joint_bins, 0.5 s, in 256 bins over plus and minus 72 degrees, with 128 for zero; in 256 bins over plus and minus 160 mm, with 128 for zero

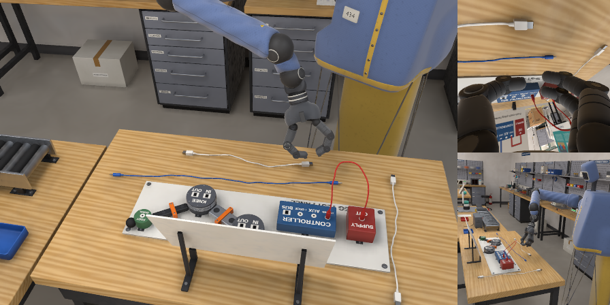R joints 95 31 -104 131 -49 -20 55, 581 96 104, 21 50 -84, -65 72 27, 26, tips 0 -25 159, 15 23 160, -15 24 160. Torso joints 713. Base. Camera 1453 566 1028, -53 -51 -68, -66 75 -5

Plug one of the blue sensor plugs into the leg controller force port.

137 104 119 113 115 145 63 44 128 128 128 128 128 128 128 128 128 129 128 128 128
